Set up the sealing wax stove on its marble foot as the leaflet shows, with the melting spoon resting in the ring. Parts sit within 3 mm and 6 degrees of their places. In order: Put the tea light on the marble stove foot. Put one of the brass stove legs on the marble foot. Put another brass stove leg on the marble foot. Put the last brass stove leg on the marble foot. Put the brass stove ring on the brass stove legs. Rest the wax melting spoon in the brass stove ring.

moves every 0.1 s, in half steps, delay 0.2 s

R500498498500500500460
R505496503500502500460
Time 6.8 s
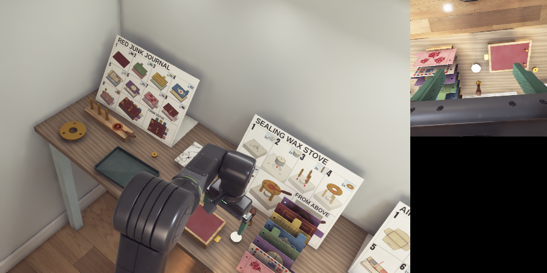C547 R540742394500600500423500564110e493634332

R512494509500506500460
R528494522500514500500
R544494537500524500460
R554502545500530500480
R553512543500532500500
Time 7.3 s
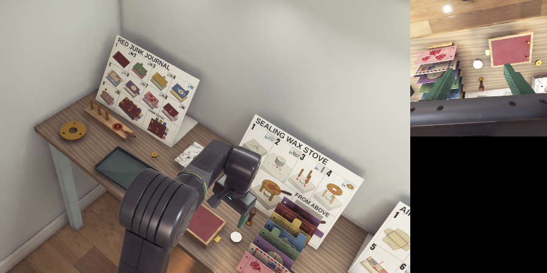C547 R544741397500600500427500568080e495635334

R543526535502534500500
R533542527502534500500
R523554519500534498500
R517560512500534498500
R510562508502534500500
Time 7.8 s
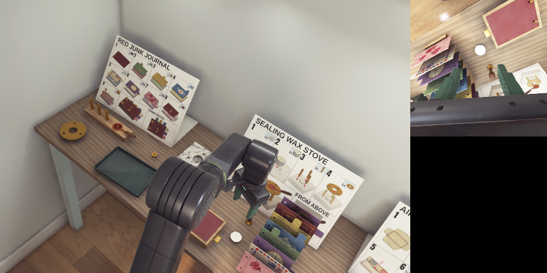C547 R557749408499600500454500589060e504642347

R508562506502534500500
R507562504500532500500
R507564504500532500500
R505568503502534500500
R502572500502534500500
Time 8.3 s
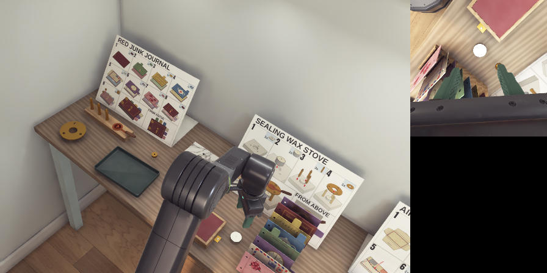C547 R560766411500600499485501599060e511649357

R500574500500532500500
R500574500500530498500
R500560500501520498500
R500538498
R500518498
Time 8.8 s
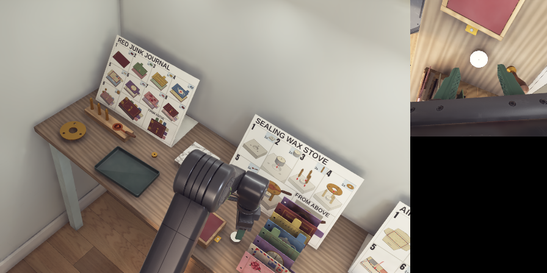C547 R561785412500600499513501599060e516659366

R500506498500500500500
R500500498
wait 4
R500498498
hold
hold
R500508498
R500518498
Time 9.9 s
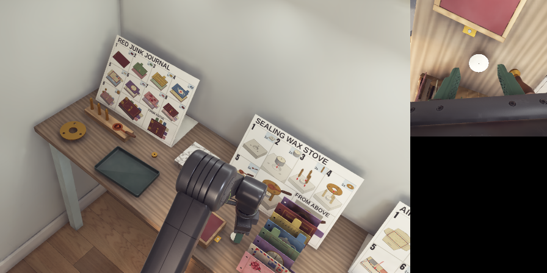C547 R561791411500600500517500599060e518662369

R500532498
R500540498
R500536498
R500520498
R500508498
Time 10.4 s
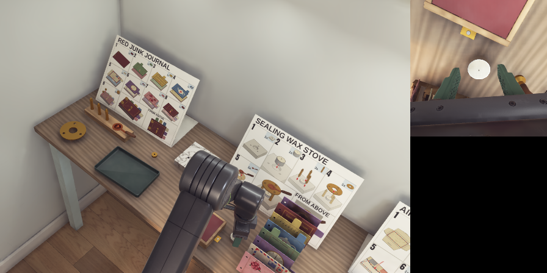C547 R561799411500600500517500599060e520666372

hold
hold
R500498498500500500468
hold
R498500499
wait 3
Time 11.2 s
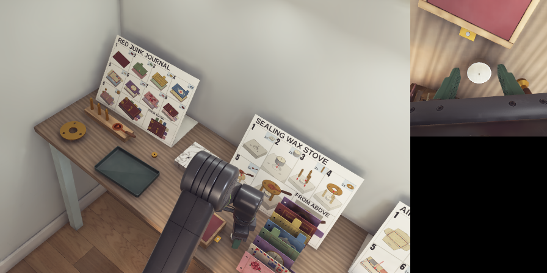C547 R561801411500600500517500599052e520668373

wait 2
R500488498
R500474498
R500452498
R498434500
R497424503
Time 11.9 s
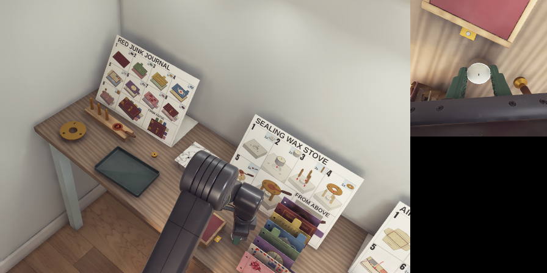C547 R561798411500600500517500599037e520666372

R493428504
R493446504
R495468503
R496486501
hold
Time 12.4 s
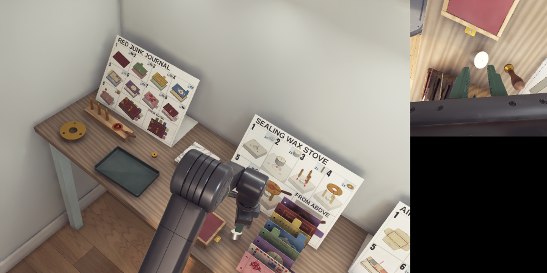C547 R560781412500600500517500599028e514657364

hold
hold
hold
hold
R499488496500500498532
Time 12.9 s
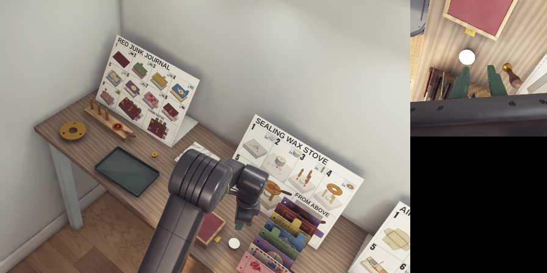C547 R560779413500600500517500599028e514656364

R500480492499500496500
R497482478501500494500
R495496468500500490500
R497522470499500486500
R499548478496500484500
R501562485496500484500
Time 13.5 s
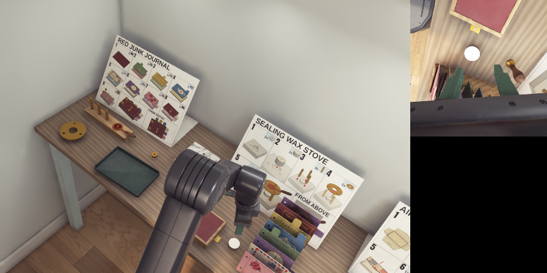C547 R559776410504600500517500599049e511652361

R501558494499500488500
R499542496501500494500
R499526496
R500510498
hold
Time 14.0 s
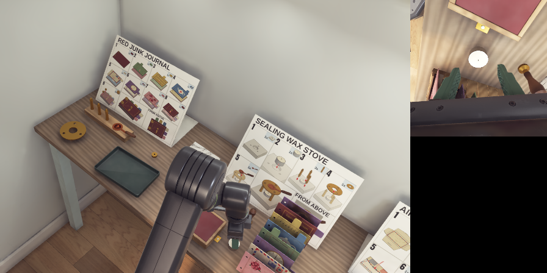C547 R559791406517599497517500599060e512658367

hold
R501508498
R501516498
R500528500500500498500
R500534500
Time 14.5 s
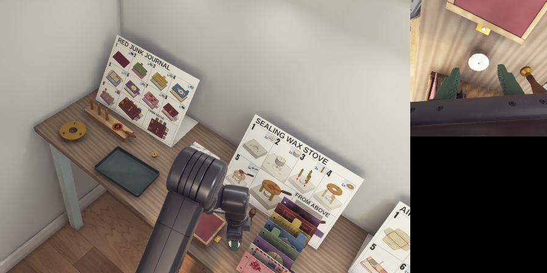C547 R559793405517599497517500599060e513659369

R500528498
R500516498
hold
R500502498
R500500498500500500468
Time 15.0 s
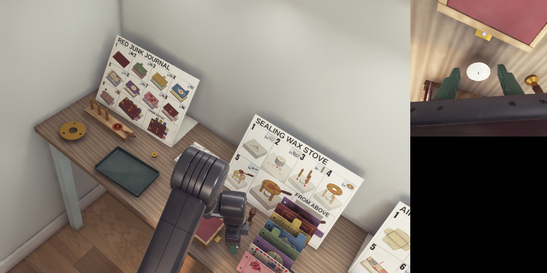C547 R559800406518598497517500599060e515664373

hold
hold
hold
R500500498
hold
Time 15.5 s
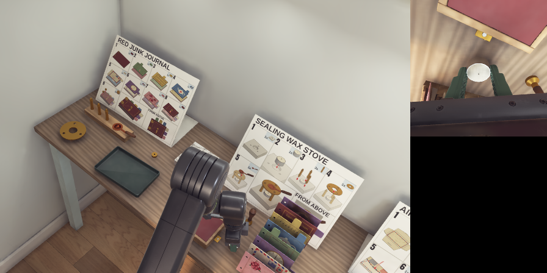C547 R559800406518598497517500599037e515664373

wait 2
R500488498
R500474500
R499450502
R497432505
R496424511
R496428517
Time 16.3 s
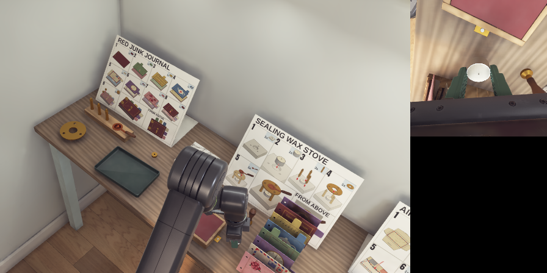C547 R559793406518598497517500599037e513661370

R496448517
R496470511
R499486504
hold
hold
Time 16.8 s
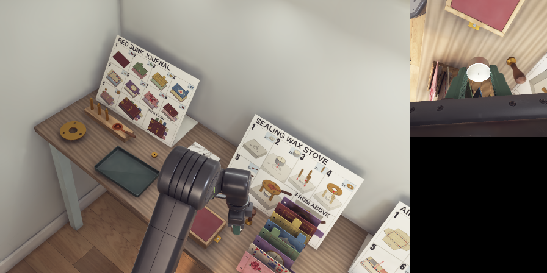C547 R558779410517598497517500599037e508654364

hold
B501502500
B503509500
B506519500
B510529500
B513538500
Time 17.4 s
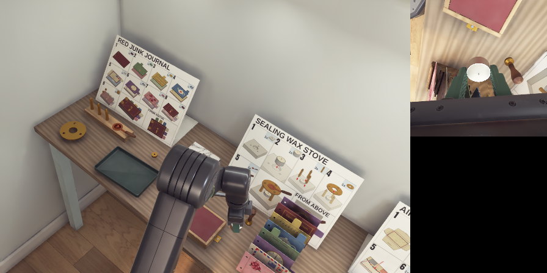C547 R558779411517598497517500599037e507653365

B515546500
B517552500
B519557500
B520560500
B520562500
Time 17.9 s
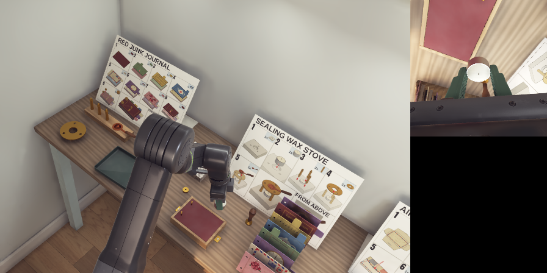C547 R546779431517598497517500599037e495653385

B520562500
B520561500
B519558500
B518553500
B516547500
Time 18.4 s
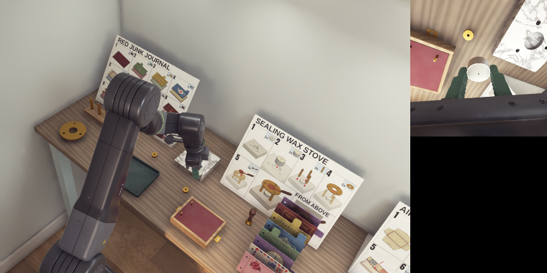C547 R524779465518598497517500599037e476653415

B513539500
B510531500
B507522500
B504512500
hold
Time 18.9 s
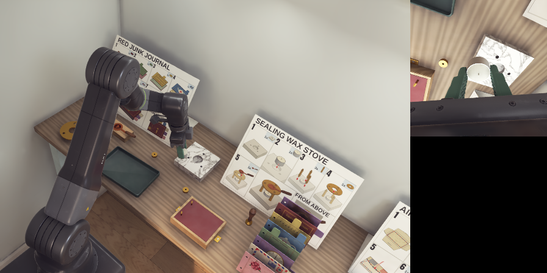C547 R512779484518598497517500599037e462653437

hold
hold
hold
R511500504
R526504506
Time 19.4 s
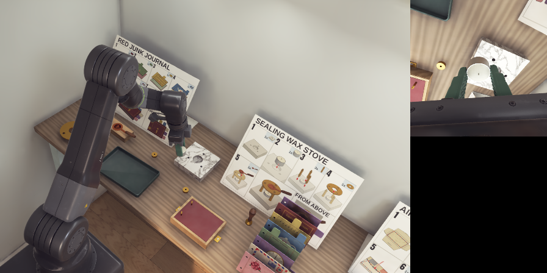C547 R511779486517598497517500599037e461653439

R548510513
R565518522
R565532522
R553544516
R531540509
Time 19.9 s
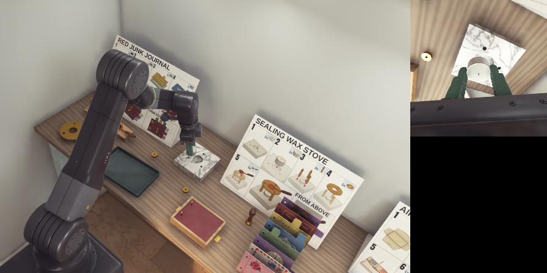C547 R523782490517598497517500599037e467659443

R511528502
R500512498
hold
hold
hold
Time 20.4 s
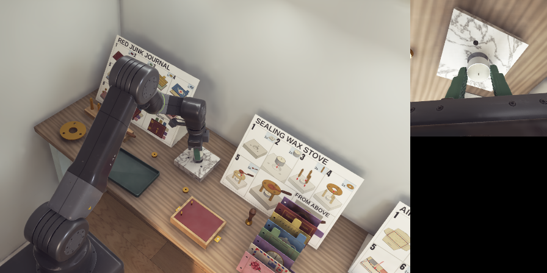C547 R529790492518598497517500599037e473666448

R498502499
R500506498
R500508498
R500510498
R500510498
R500508498
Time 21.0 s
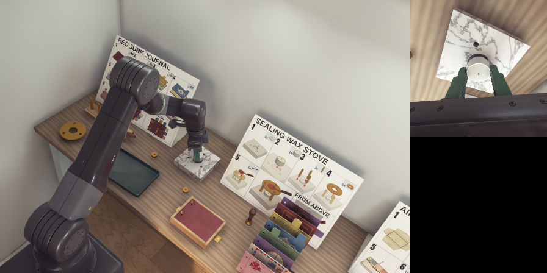C547 R529792492517598497517500599037e473667448

R500508498
R500510498
R500510498
R500510498
R498506499
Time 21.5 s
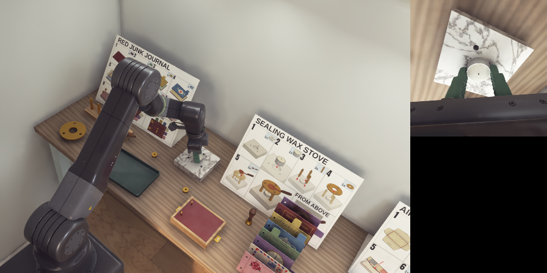C547 R529795492517598497517500599037e474669449

hold
hold
R500500500500500500513
hold
R500500498
hold
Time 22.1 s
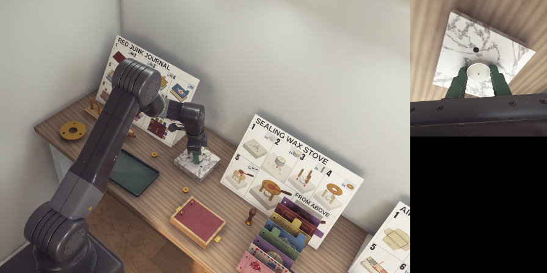C547 R528796492518598497517500599037e474670450

hold
hold
hold
R500488498
R500476498500500500482
R494456501
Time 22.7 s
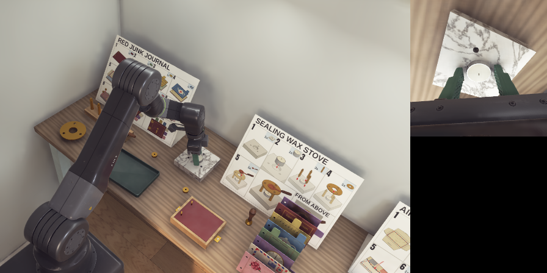C547 R529796492517598497517500599050e474670450

R487432505500498502500
R472422511501496504500
R455426519501496504500
R437438529501496504500
R420454537501494504500
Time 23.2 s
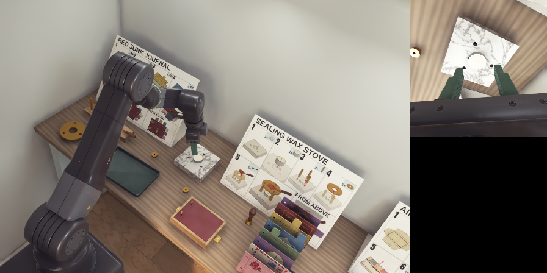C547 R524781494516599498515500599049e470662445

R409470540499494504500
R401482544499494506500
R400490546501494506500
R401496544501494506500
R401498544502494508500
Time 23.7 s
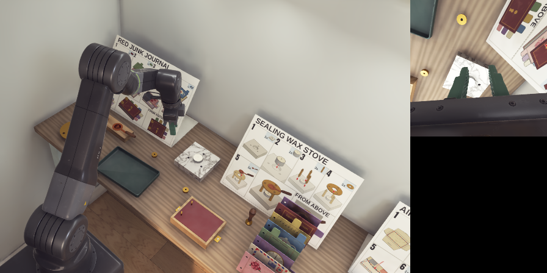C547 R500771506512599499509500600032e456656444

R400500544500494508500
R400498544499492506500
R401498544501494506500
R401500544501494506500
R401500544501494506500
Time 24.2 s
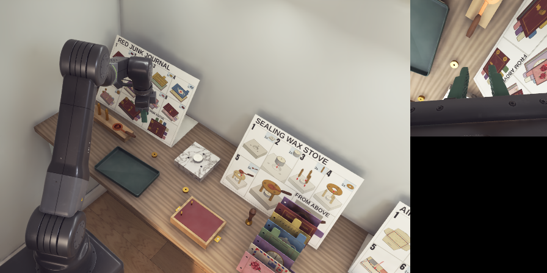C547 R475771517507600499504500600032e443657449

R401502544499494506500
R401506544499494506500
R409514540501494506500
R420524535501496504500
R446528523
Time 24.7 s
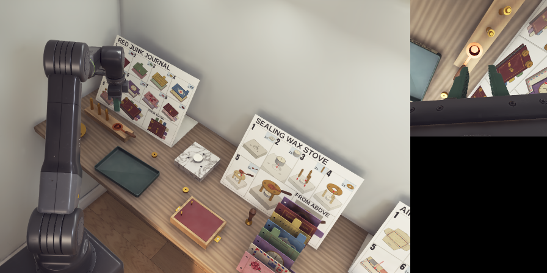C547 R448772531502600499498501600032e431662455

R476528510
R494518501
R500506498
hold
hold
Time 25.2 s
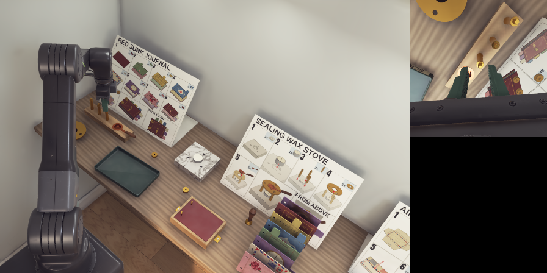C547 R435779537501600499496501600032e424668460

R501498498
hold
hold
R503498495
hold
R501498498
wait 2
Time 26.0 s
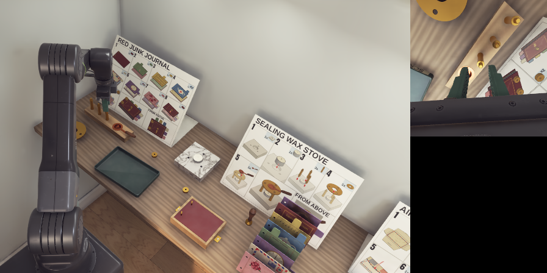C547 R436779536500600500496500600032e425668460

R498508500500498502500
R497522503
R499538502
R498548500
R500540498
R499524496
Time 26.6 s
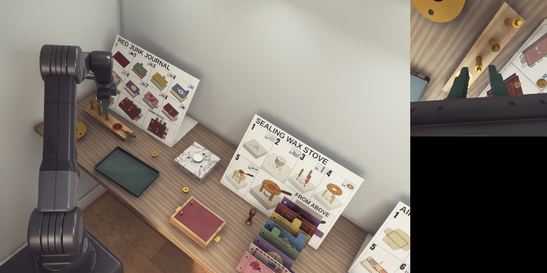C547 R435785537500600500495500600032e425671463

R501508498
R501502498
hold
R500498498502500500468
hold
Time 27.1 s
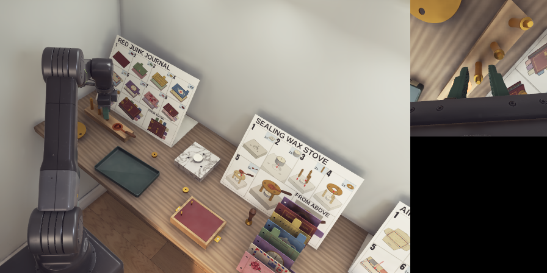C547 R435791537500600500495500600032e424675465

R500498498500500500500
hold
hold
hold
hold
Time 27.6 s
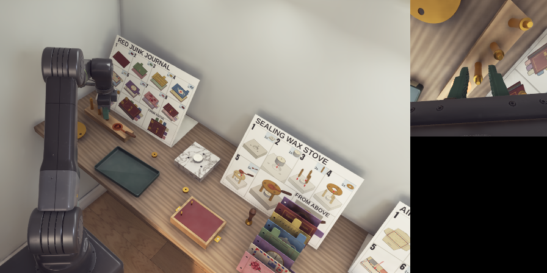C547 R435791537500600500495500600032e424675465

hold
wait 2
R501486496
R501470496
R507448494
R517434492
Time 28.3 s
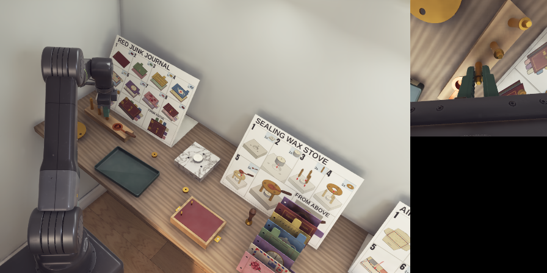C547 R435789537500600500495500600012e424674465

R537432483
R558440476
R577456469
R588470465
R596482461
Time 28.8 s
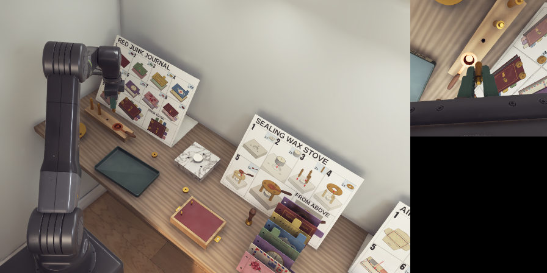C547 R445774533500600500495500600012e429665458

R596488463
R596494463
R596496461
R598498460
R598500460
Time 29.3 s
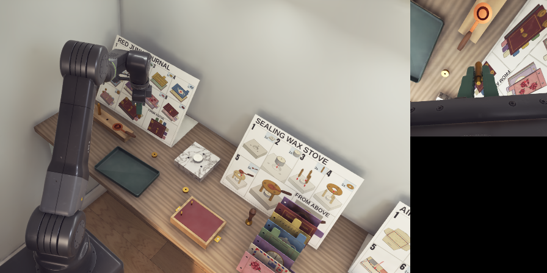C547 R472770523499600500495500600012e442660452

R596500461
R596498461
R596498461
R596500461
R596502463
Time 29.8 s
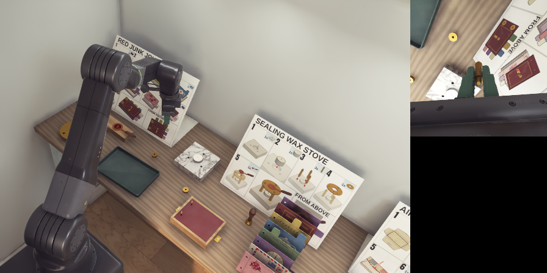C547 R496770514499600500495500600012e456659448

R596506463
R594514463
R588524465
R571538471
R550550478
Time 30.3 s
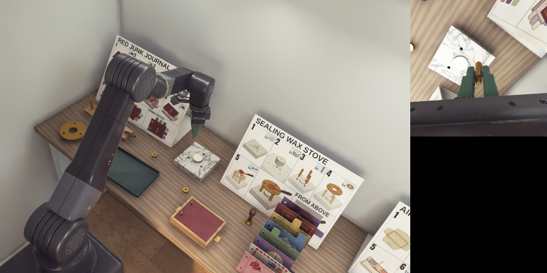C547 R525773503499600500495500600012e471663446

R524544488
R507530496
R498514499
hold
hold
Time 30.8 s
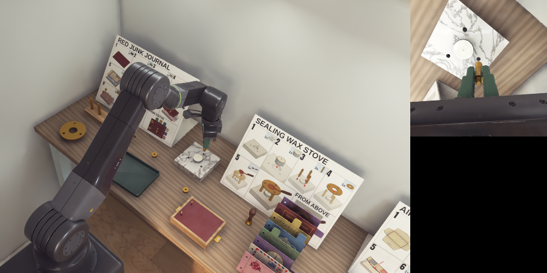C547 R535784499500600500495500600012e480671448

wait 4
R498498500
hold
R498498499
hold
hold
R500500498
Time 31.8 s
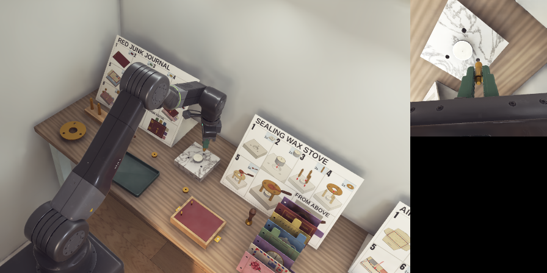C547 R534784499500600500495500600012e480671448

R500506498
R500510498
R500510498
R500508498
R499508496
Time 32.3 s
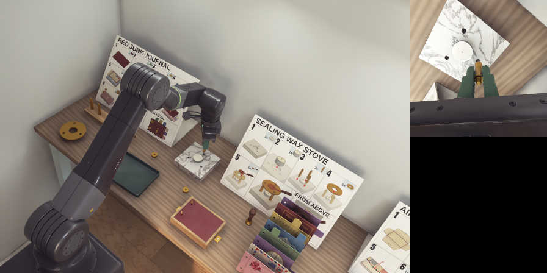C547 R534786499500600500495500600012e480672448

R497510497
R498510499
R500510500
R500510498
R500508498
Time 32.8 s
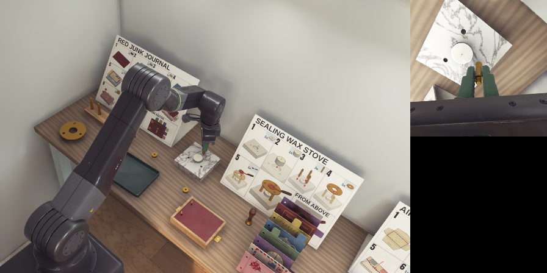C547 R534789499500600500495500600012e480673449

R498504499
hold
hold
R500500498500500500516
hold
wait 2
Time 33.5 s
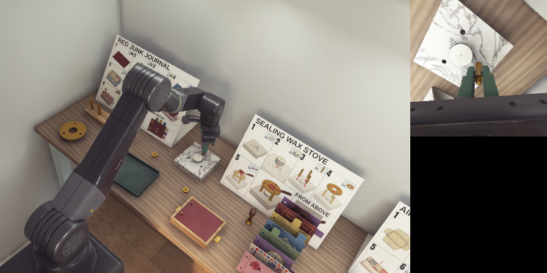C547 R534791499500600500495500600012e481674450

hold
hold
hold
R498488499
R498474499
R496454501
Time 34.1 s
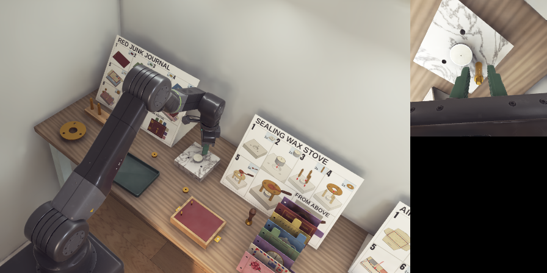C547 R534791499500600500495500600028e481674450

R492434502500500500504
R471432509
R445442521
R421460531
R406474537
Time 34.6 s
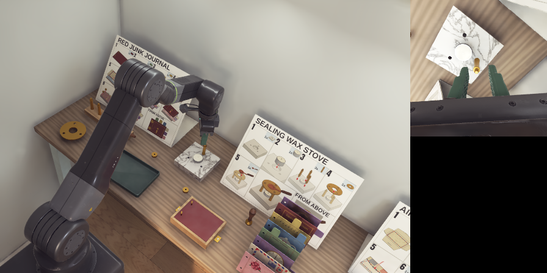C547 R530776501500600500495500600032e476667446

R401484540
R399490540
R399496540
R399498540
R399498540
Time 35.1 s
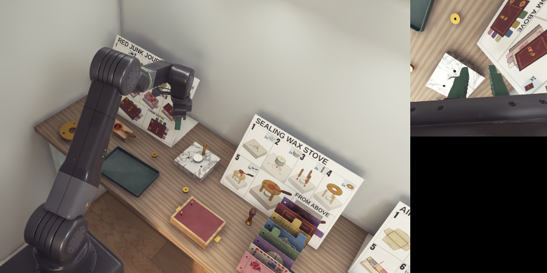C547 R503771512500600500495500600032e461661448

R398498539
R398498539
R399498540
R401498540
R400498538
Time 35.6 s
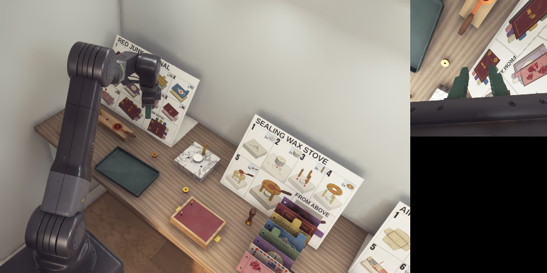C547 R475771524500600500495500600032e447661452

R398500539
R398500539
R401502540
R402506538
R408514536
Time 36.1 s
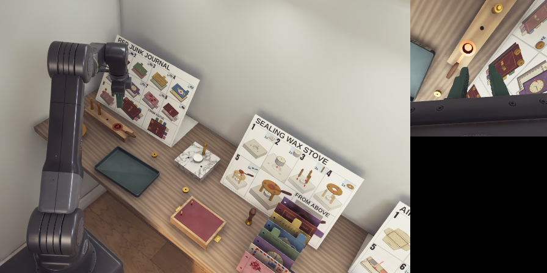C547 R447771536500600500495500600032e432664457

R417524532
R445528519
R477528507
R498518499
R501506498
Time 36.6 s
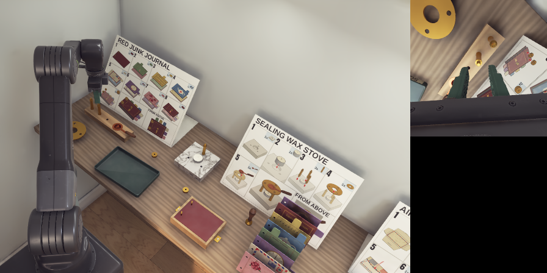C547 R426778544500600500495500600032e420673463

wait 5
R501498496
hold
hold
R501508498
R501522498
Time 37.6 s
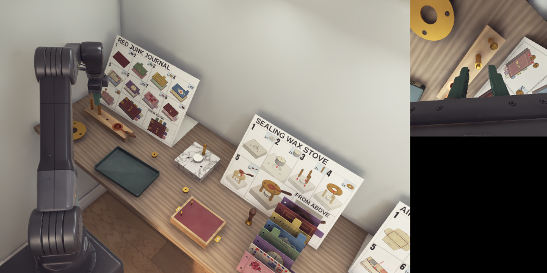C547 R426779544500600500495500600032e420674464

R501538498
R499546496
R500538498
R500524498
R501510498
